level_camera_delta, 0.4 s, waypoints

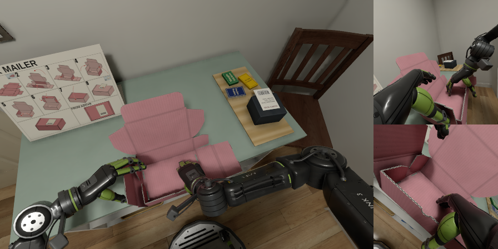R 2 651 118, 0 100 -6, -47 6 88, 96, tips 15 -10 123, 21 106 124, 5 106 125, -13 107 122, -28 104 102. L -158 527 95, 65 76 10, -41 45 -79, 96, tips 16 9 124, 21 -103 125, 4 -104 125, -12 -104 122, -28 -102 103. Base. Camera 1471, 0 87 49, 100 0 0

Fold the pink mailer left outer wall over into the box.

R501511498495499498500t500499499i500500500m501502502r500500500l500500500 L400496476502526531485t499489502i500507502m500502501r500506500l500505503 B500500500
